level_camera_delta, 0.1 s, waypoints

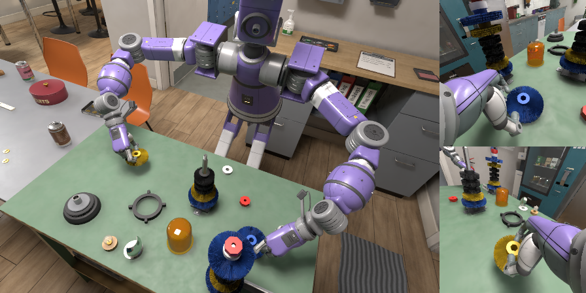R -269 705 640, 39 92 5, 13 0 -99, 17, tips 17 24 107, 17 68 108, 6 44 65, -10 42 57. L 193 725 327, -24 92 31, 79 0 61, 30, tips 15 -16 107, 16 -78 107, 6 -43 74, -10 -40 66. Base. Camera 776, 5 70 71, 100 -8 0

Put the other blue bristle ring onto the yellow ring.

R530460480500500501485t501509497i502490496m500501498r500501499 L500500500t500500500i500500500m500500500r500500500 B500500500
